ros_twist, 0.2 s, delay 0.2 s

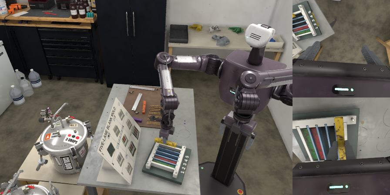R 497 -238 115, 0 0 -100, -94 -35 0, 18. L 512 123 404, 0 0 -100, 0 100 0, 110. Base. Camera 1259 276 1162, -59 -51 -62, -65 76 -1

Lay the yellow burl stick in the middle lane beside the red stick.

right_twist: {linear: {x: 0.056, y: 0.058, z: -0.045}, angular: {x: 0.00, y: 0.00, z: -0.02}}
right_gripper: {position: 0.000}
left_twist: {linear: {x: 0.000, y: 0.002, z: 0.000}, angular: {x: 0.00, y: 0.00, z: 0.00}}
left_gripper: {position: 0.110}
cmd_vel: {linear: {x: 0.000, y: 0.000}, angular: {z: 0.00}}
